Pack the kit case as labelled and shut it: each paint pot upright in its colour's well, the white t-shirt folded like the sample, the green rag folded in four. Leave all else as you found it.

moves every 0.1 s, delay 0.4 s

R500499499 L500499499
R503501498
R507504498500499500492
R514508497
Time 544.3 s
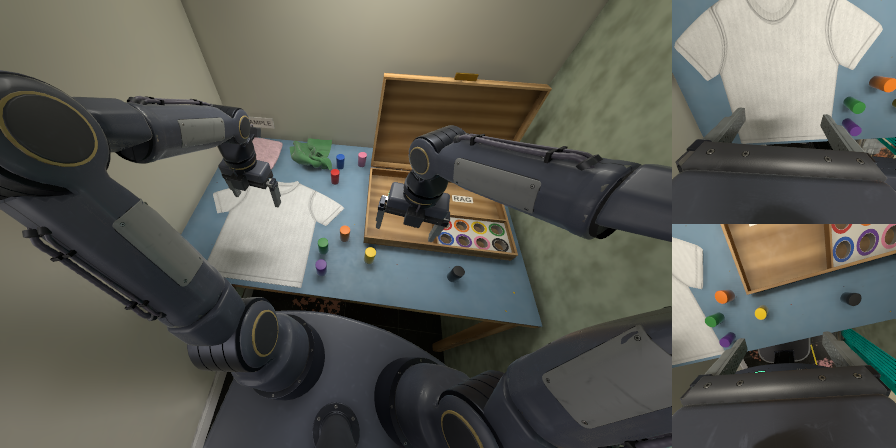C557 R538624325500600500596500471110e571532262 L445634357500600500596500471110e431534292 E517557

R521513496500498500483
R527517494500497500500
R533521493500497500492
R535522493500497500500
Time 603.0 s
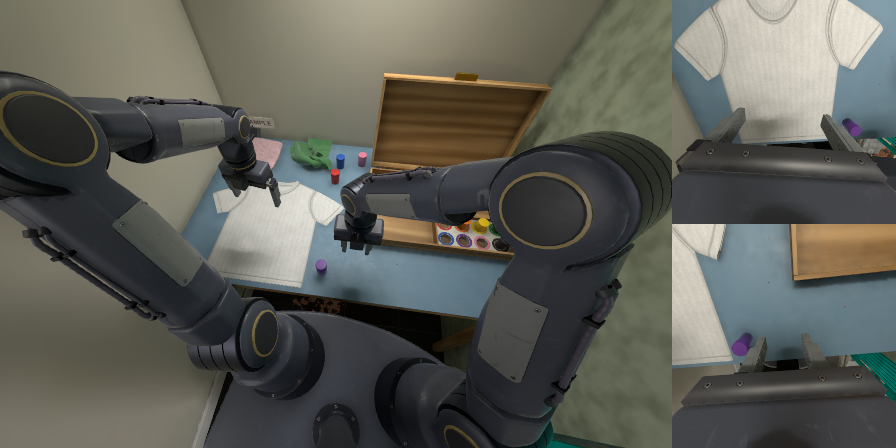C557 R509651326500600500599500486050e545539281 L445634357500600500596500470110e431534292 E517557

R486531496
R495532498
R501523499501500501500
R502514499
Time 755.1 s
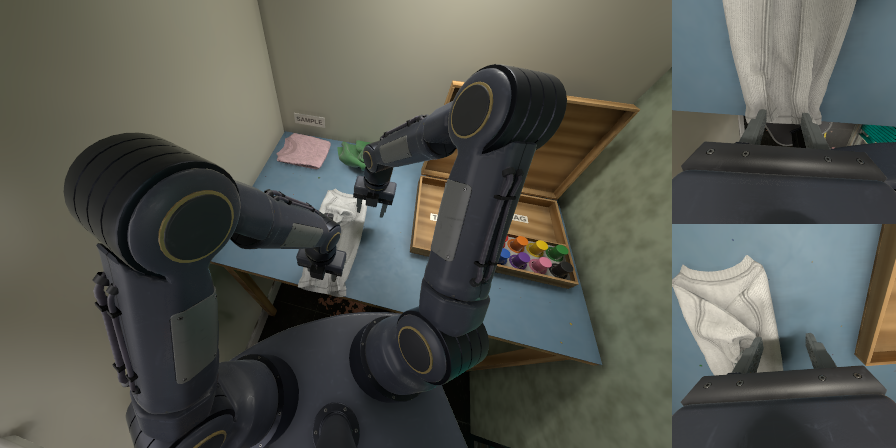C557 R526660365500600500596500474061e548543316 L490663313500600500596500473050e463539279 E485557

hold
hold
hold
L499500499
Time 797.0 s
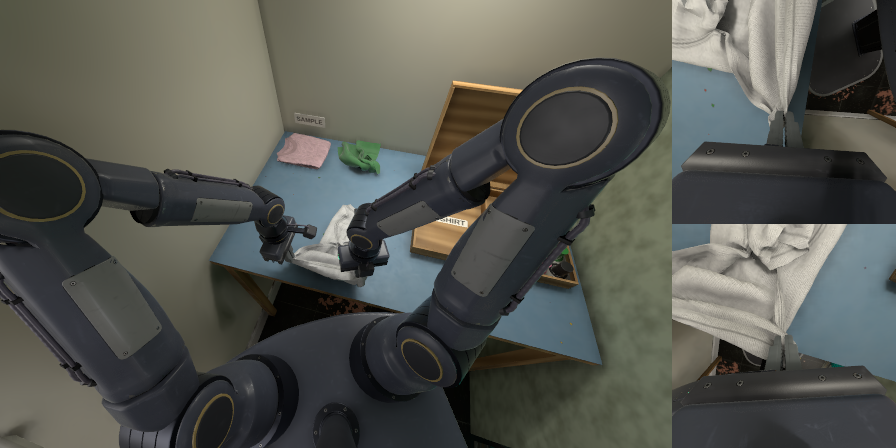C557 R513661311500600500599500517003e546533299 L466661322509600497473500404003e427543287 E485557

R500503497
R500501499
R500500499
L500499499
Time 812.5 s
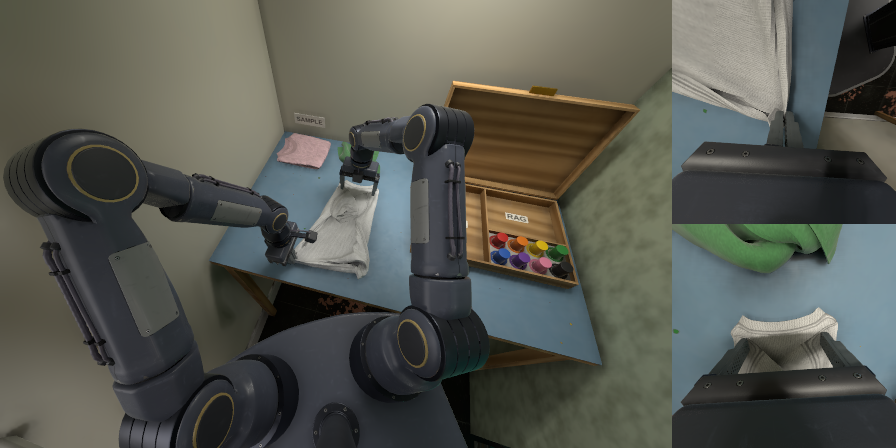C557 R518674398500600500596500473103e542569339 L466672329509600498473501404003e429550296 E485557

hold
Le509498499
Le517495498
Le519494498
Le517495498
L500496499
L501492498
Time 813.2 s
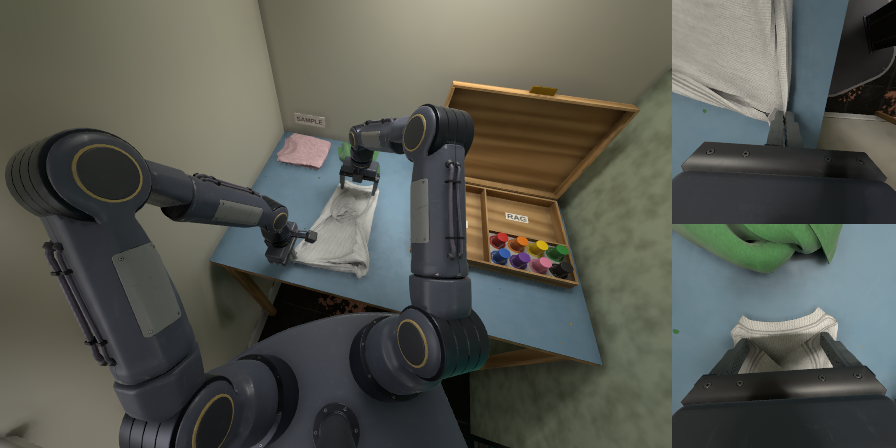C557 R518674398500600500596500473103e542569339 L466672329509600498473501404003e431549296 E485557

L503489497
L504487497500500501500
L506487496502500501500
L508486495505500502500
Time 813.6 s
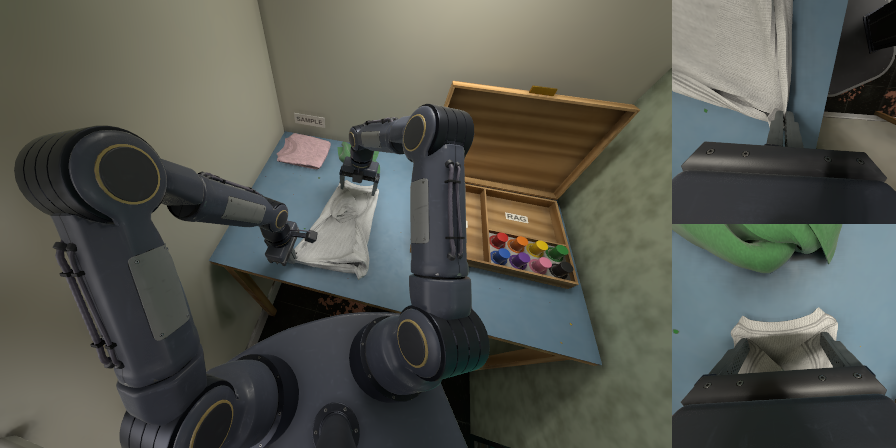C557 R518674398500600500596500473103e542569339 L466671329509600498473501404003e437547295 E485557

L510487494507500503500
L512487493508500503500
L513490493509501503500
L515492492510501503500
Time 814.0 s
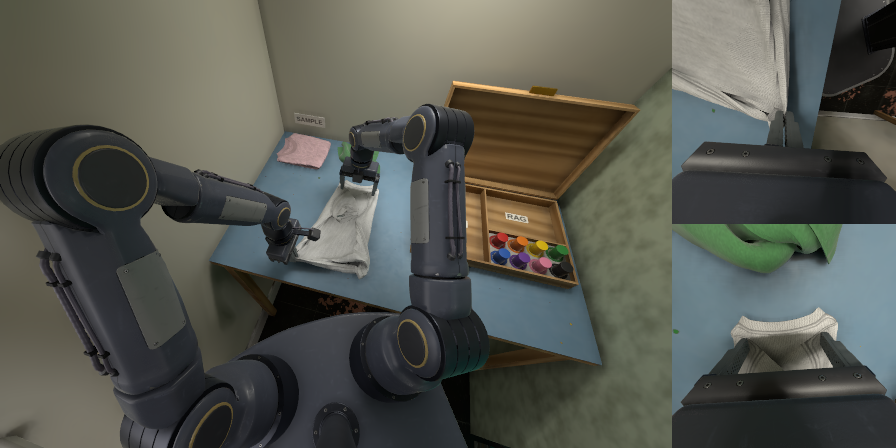C557 R518674398500600500596500473103e542569339 L468666327508600500473502404003e438544291 E485557

L516495491510501503500
L516497490509500503500
L516501491509500503500
L515504491509501503500
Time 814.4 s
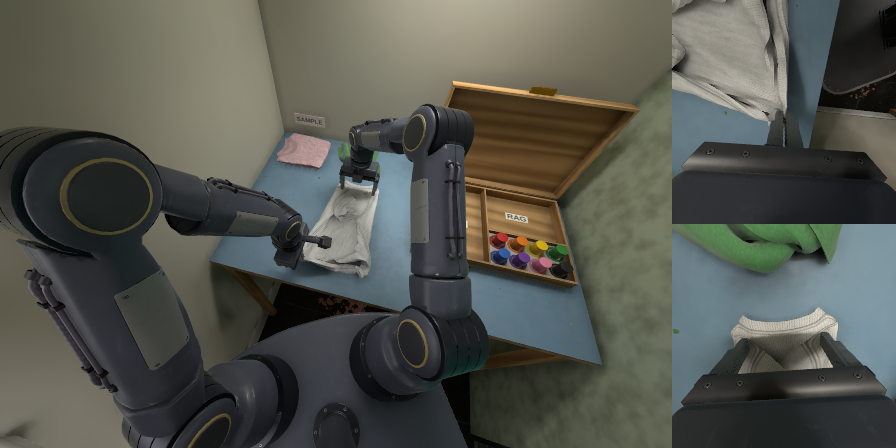C557 R518674398500600500596500473103e542569339 L475661324503599515472515405003e448537281 E485557

L514507492509501503500
L513509492509500503500
L511510494509500503500
L508511494508501503500
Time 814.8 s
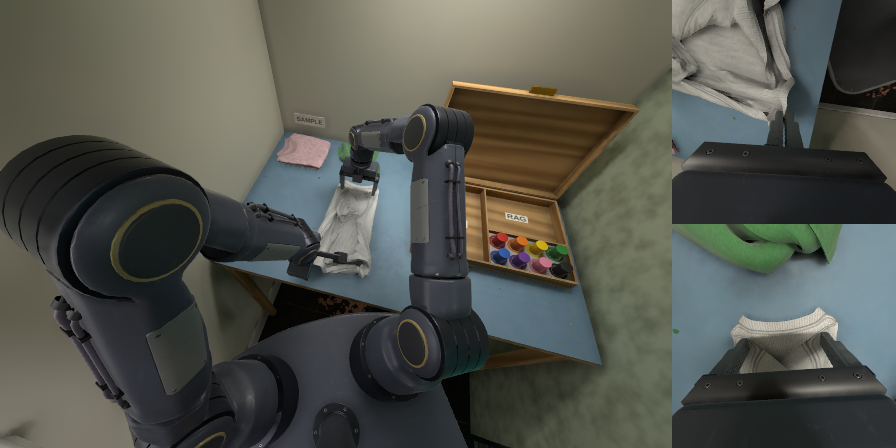C557 R518674398500600500596500473103e542569339 L481661321499596526471525408003e460535274 E485557

L506512495507501502500
L505511496506500502500
L503510498504500501500
L501508498
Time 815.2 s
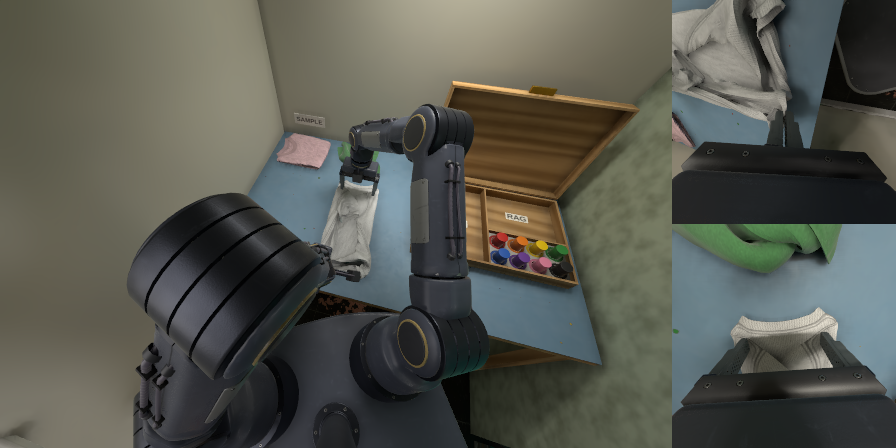C557 R518674398500600500596500473103e542569339 L486665319495592540469536412003e486541261 E485557

L500505499501500500500
hold
hold
hold
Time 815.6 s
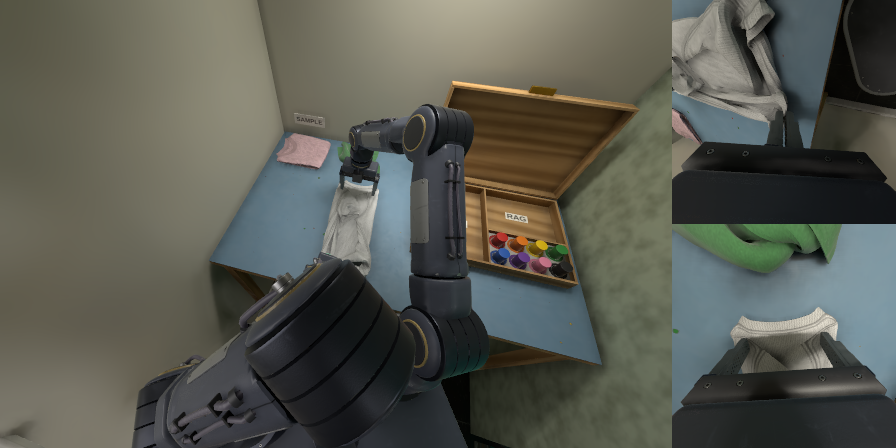C557 R518674398500600500596500473103e541569339 L488670318493589545468541415003e497547256 E485557

hold
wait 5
L498499499499500499500
L495499500498500499500
L491499502496500497500
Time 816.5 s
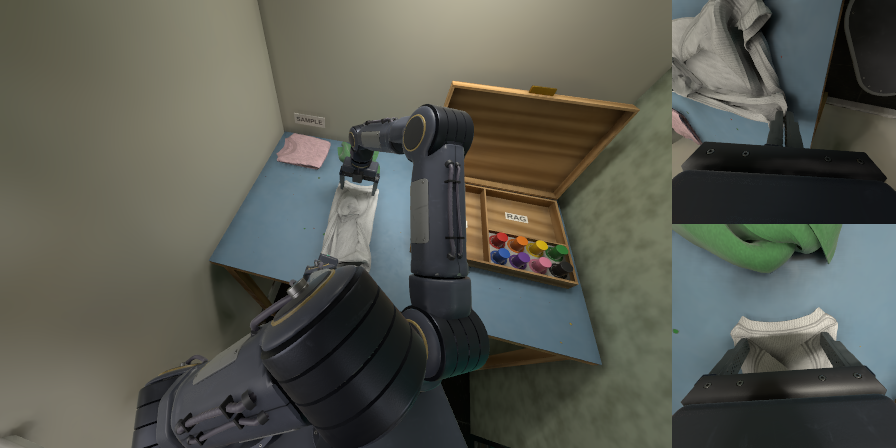C557 R518674398500600500596500473103e542569339 L488670318493589546468542415003e500549255 E485557

L487498504494500496500
L485498505493499495500
L484498506492499494500
L483498506491500494500
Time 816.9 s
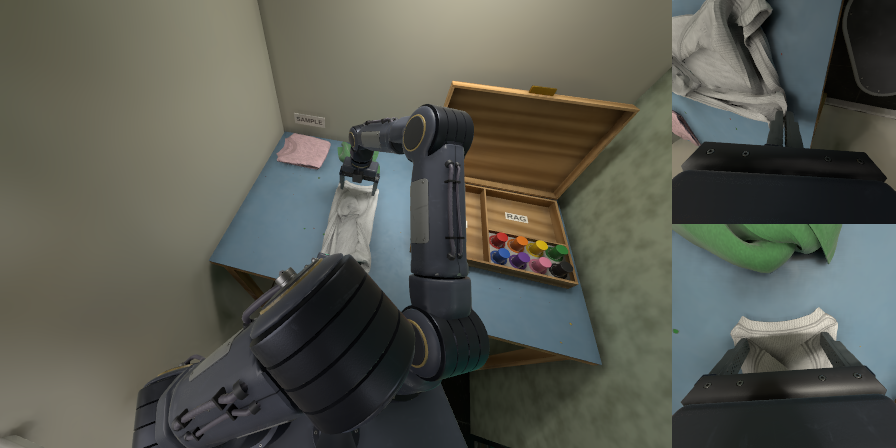C557 R518674398500600500596500473103e542569339 L487670318494590544468540414003e498548257 E485557

L481498507491499494500
L482500507492499494500
L483501507492500495500
L482503507492500496500
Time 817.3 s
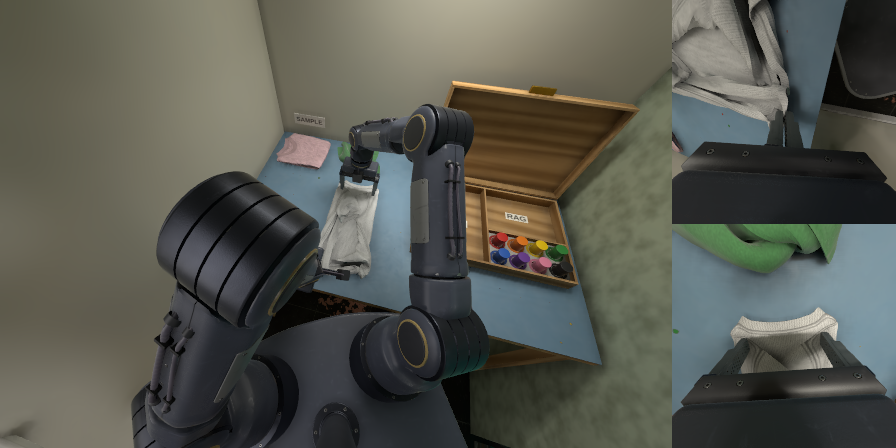C557 R518674398500600500596500473103e542569339 L480670321502595532472531409003e474541276 E485557

L482505507493500497500
L485506506493500498500
L488505505494500498500
L491504503496500498500
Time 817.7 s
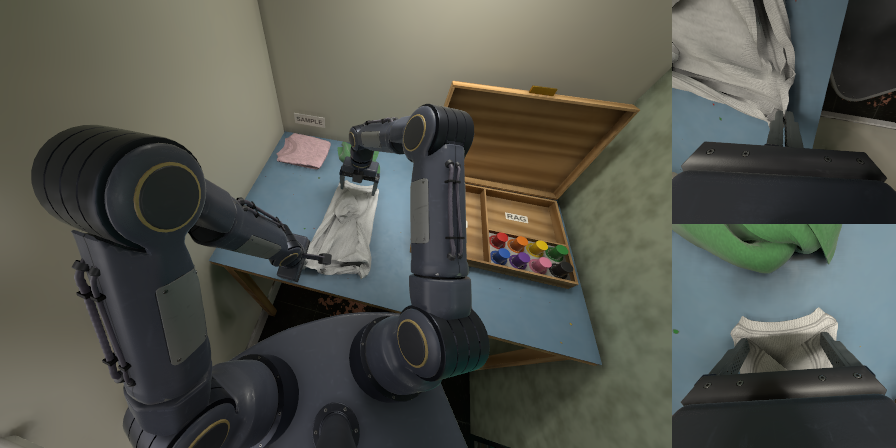C557 R518674398500600500596500473103e542569339 L473670324508597522474523406003e454540285 E485557

L494503501498500499510
L497501499499500500509
L498500496499500500519
L498500494
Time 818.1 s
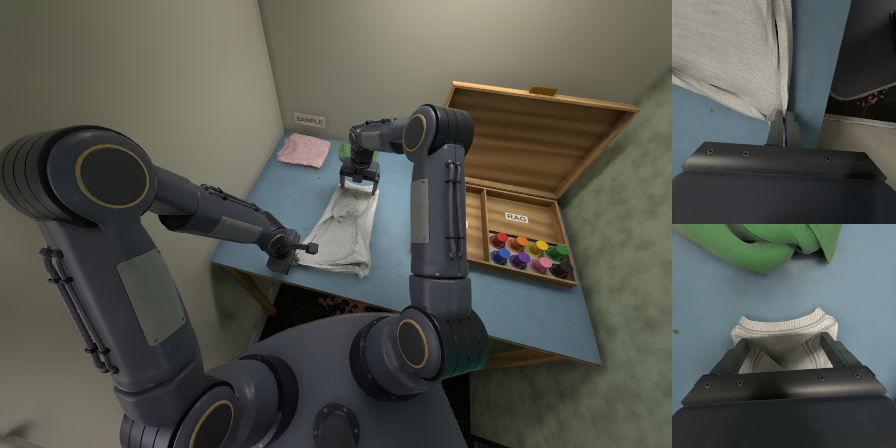C557 R518674398500600500596500473103e542569339 L467672327512599512475515404003e434546293 E485557

L498500494500500500520
L499499496
L500499497
L500495498
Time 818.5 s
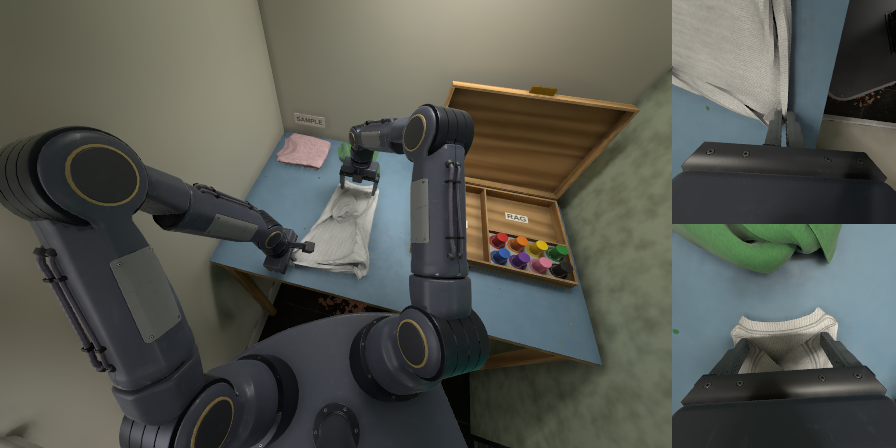C557 R518674398500600500596500473103e542569339 L466673327512599511475514404012e432546293 E485557

L500489499500500500503
L501479499
L503472500500499501505
L507474502499494501500
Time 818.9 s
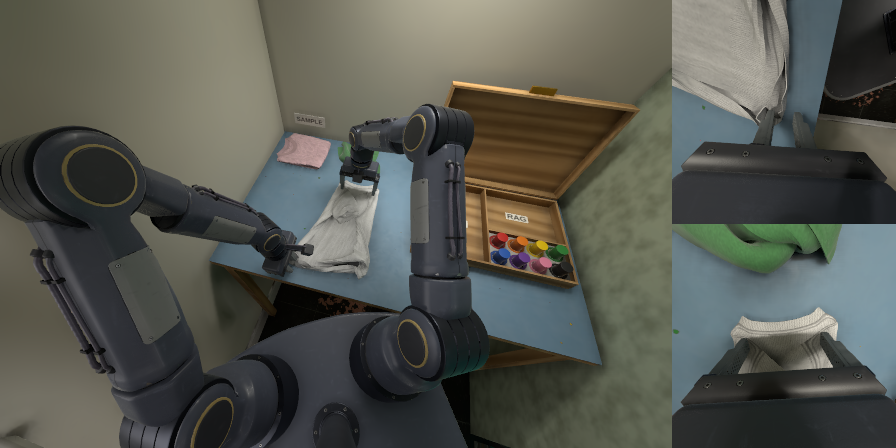C557 R518674398500600500596500473103e542569339 L466672325512599511475514404026e432545292 E485557

L511481503498490501505
L512489504497487501500
L513492504497484502506
L514494505497483502500
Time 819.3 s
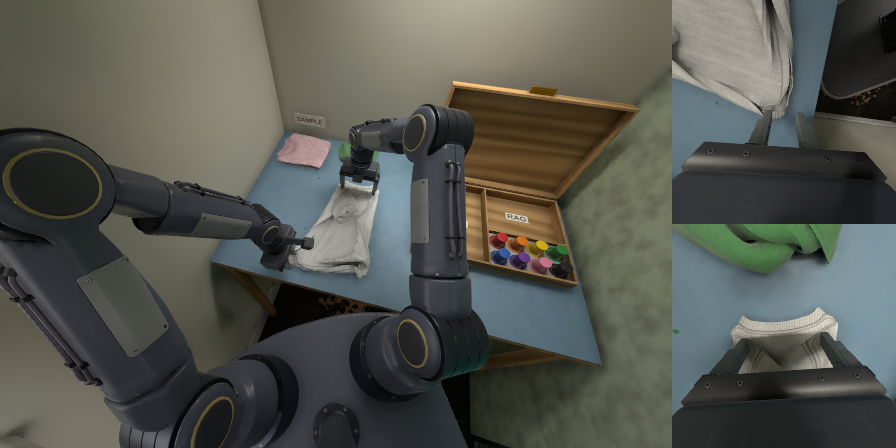C557 R518674398500600500596500473103e542569339 L467663326511599511476514404034e430542287 E485557

L516495505496484502505
L516495505496484502500
L516495505497483502506e522501503
L515496504497484502500e521502503
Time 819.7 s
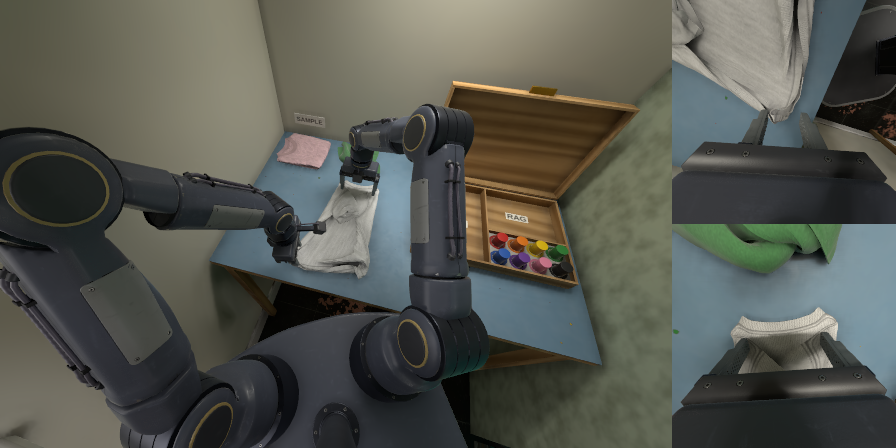C557 R518674398500600500596500473103e542569339 L473658328507599508500508400045e436540285 E485557

L516496504497484501504
L516497505497484501500
L516499505497484501500
L517501506498484501500
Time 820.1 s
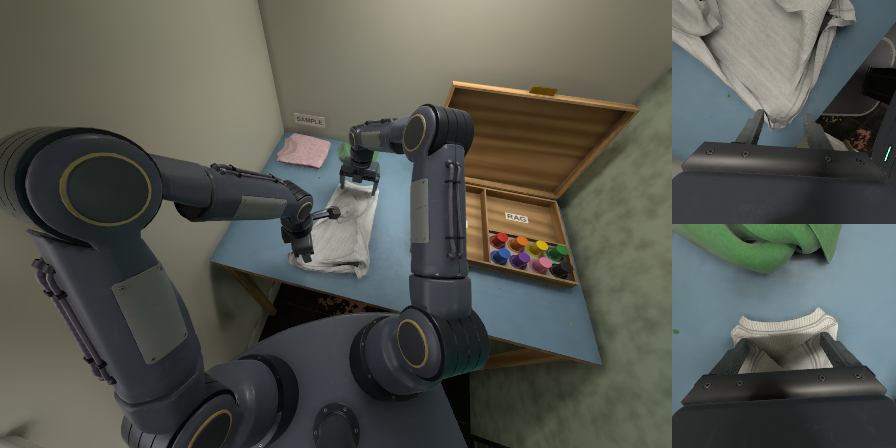C557 R518674398500600500596500473103e542569339 L480656330502600504524503403056e445540286 E485557

L517501507500484500500
L518502507500483500500
L518504507500483500500
L518505507500483500500
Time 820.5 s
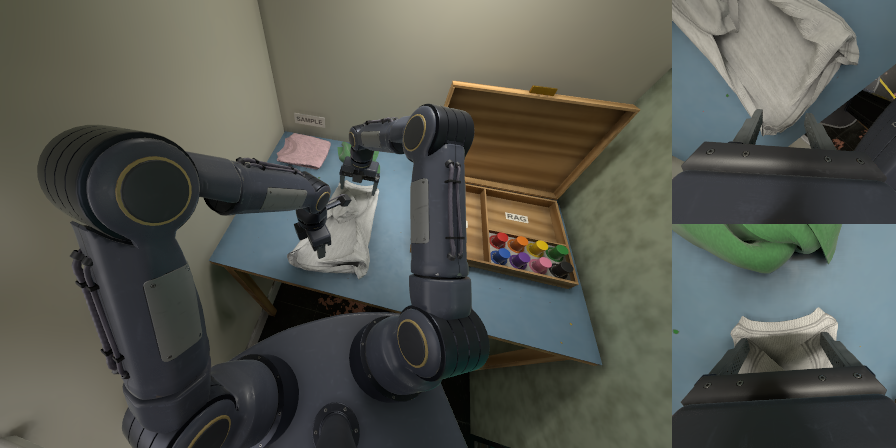C557 R518674398500600500596500473103e542569339 L486656332500600500544500410060e451542288 E485557

L517505507501484500500
L516505506501485500500
L514504505500487500500
L509502504500491500500
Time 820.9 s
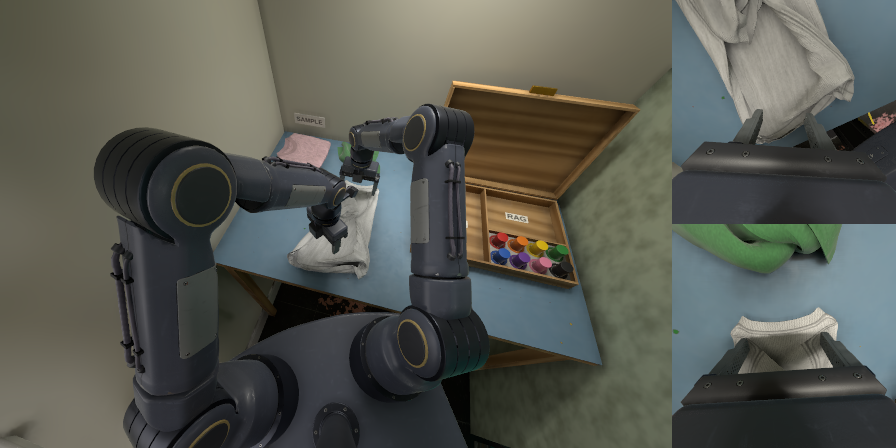C557 R518674398500600500596500473103e542569339 L495658336500600500568500426060e461545290 E485557

L505501502500494499500
L502500500
hold
hold
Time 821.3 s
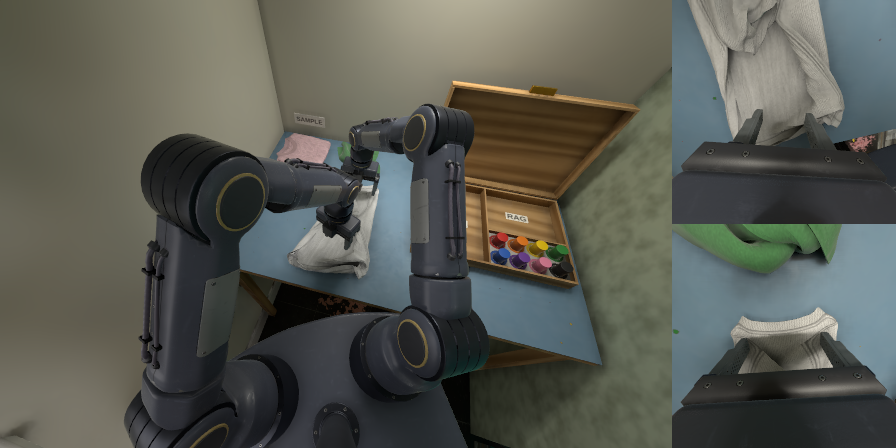C557 R518674398500600500596500473103e542569339 L501660339499600500580500440060e467548292 E485557

L500502499500499500500
L500504500500498500500
L500508500501495500500
L501513501501493500500
L501516500500491500500
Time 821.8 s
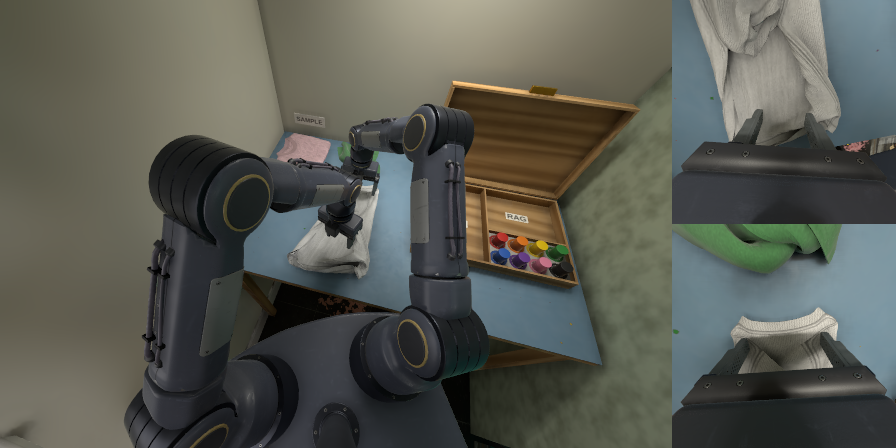C557 R518674398500600500596500473103e542569339 L501660339500600500582500442060e467549292 E485557

L501518500500490500500
L501518496500493500500
L502516490500497500500
L502510484
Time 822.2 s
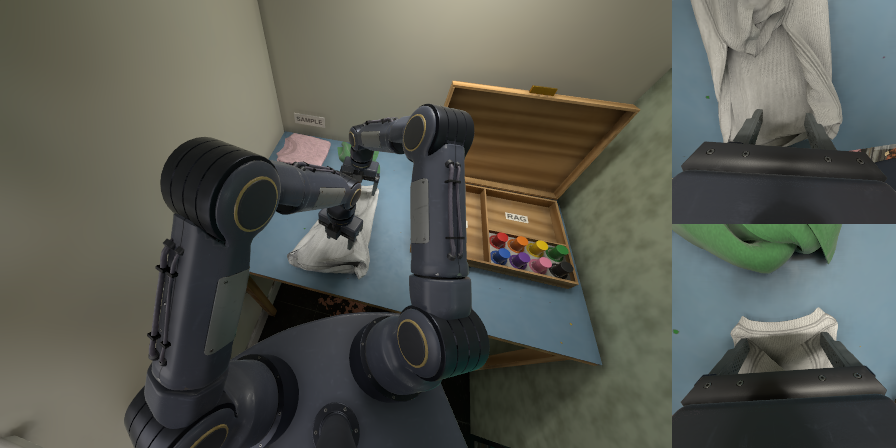C557 R518674398500600500596500473103e542569339 L502664340500600500585500448060e469551293 E485557

L502505481
L502501480
L502500479
L502500479
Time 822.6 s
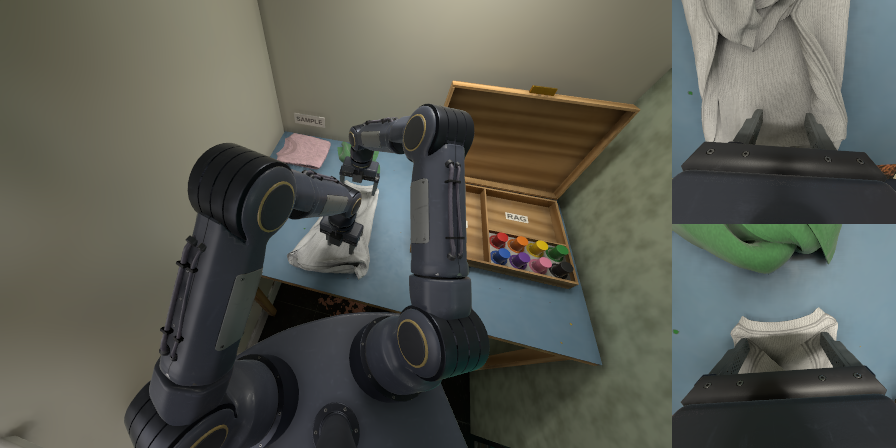C557 R518674398500600500596500473103e542569339 L503672337500600500590500457060e474554295 E485557

L501499479
L501499478
L501500478500500500500
L501500479
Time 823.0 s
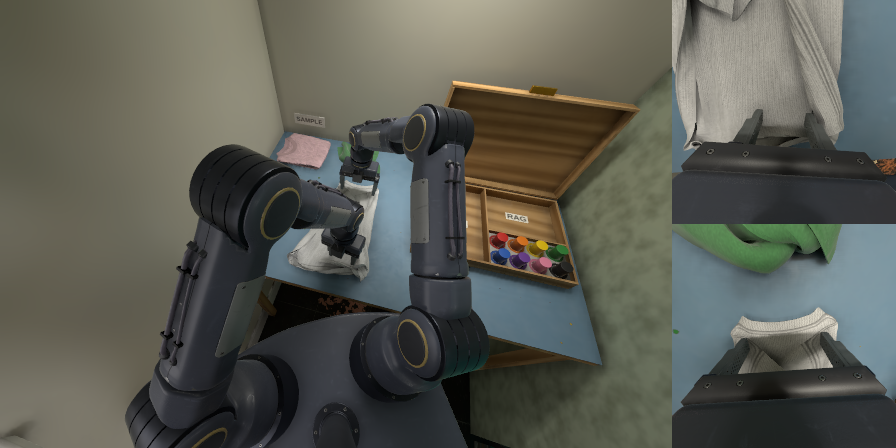C557 R518674398500600500596500473103e542569339 L504673330500600500590500457060e475552292 E485557

L501499479
L501499479
L501499478
L501499479
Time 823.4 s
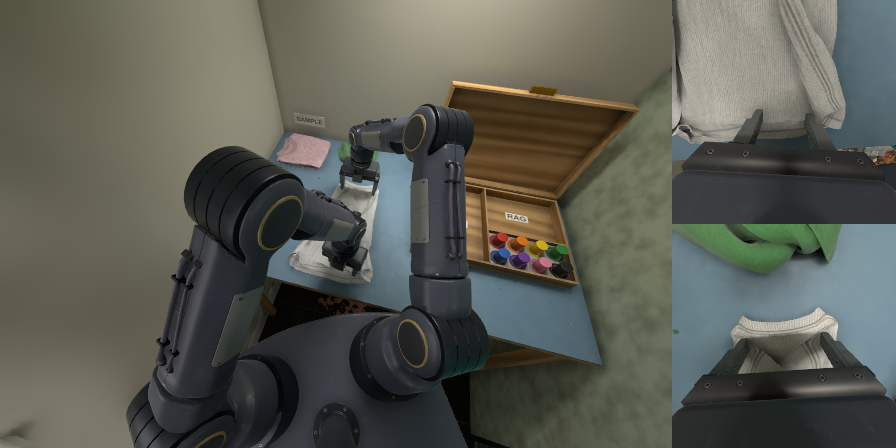C557 R518674398500600500596500473103e542569339 L504673321500600500590500457060e476549288 E485557

L501496480
L501490485
L500484489
L499483493
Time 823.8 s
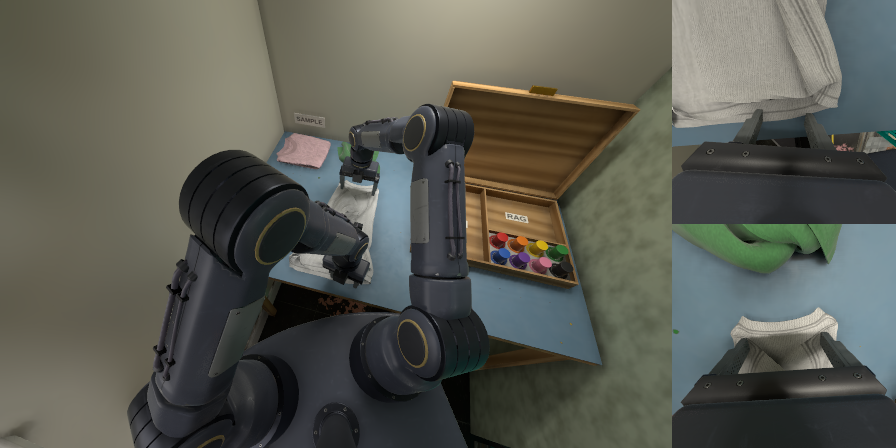C557 R518674398500600500596500473103e542569339 L505673313500600500590500457060e478547283 E485557

L499485494
L500489496
L500493497
hold
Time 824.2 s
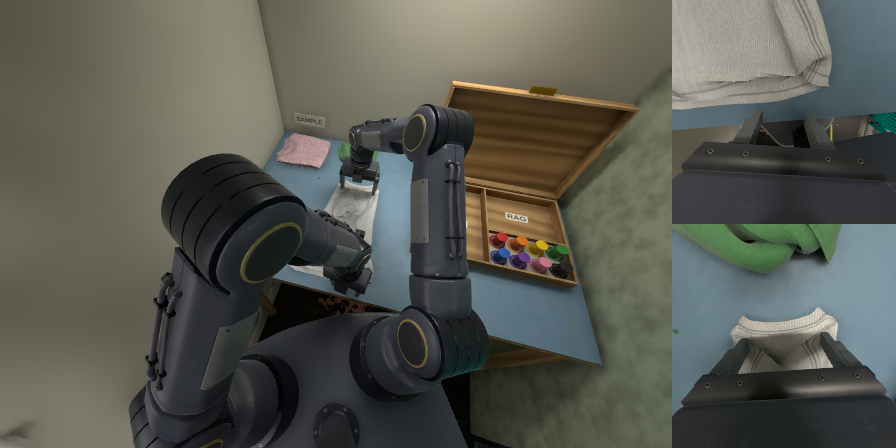C557 R518674398500600500596500473103e542569339 L505668306500600500590500457060e476542276 E485557

L499499499
hold
hold
L502499501500499500500
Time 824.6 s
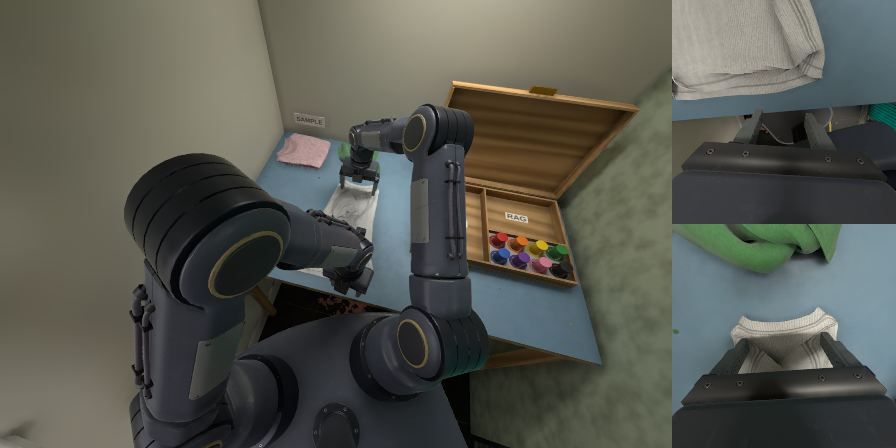C557 R518674398500600500596500473103e542569339 L505664305500600500590500457060e475540274 E485557

L504499503500498499495
L508499506500497499500
L512499509500496499492
L516499511499494499496
L518499512499493498494
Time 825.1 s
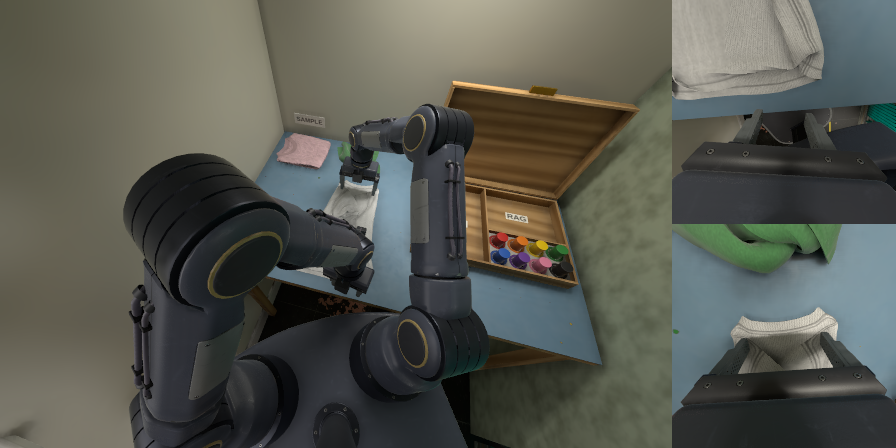C557 R518674398500600500596500473103e542569339 L506664305500600500591500458060e475540275 E485557

L519499513500493498500
L518500513500494498500
L515506511500495498500
L511513509500496498500
